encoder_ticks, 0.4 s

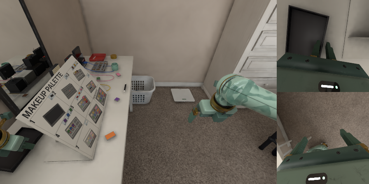R joints 39 69 -29 122 97 -110 -91, 459 -374 114, 26 -6 -96, -23 -97 0, 110. L joints 46 51 -38 92 83 -87 -152, 573 352 28, 34 -12 -93, -37 -93 -1, 20. Torso joints 255. Base. Camera 185 -21 542, 76 -19 -62, -25 -97 0
2488,2830,1717,3440,3150,793,1015,110,2576,2634,1612,3095,2993,1060,322,20,255,0,0,2048

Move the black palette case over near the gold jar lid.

2487,2830,1717,3440,3150,793,1015,110,2566,2628,1611,3085,2979,1078,310,20,255,0,0,2048
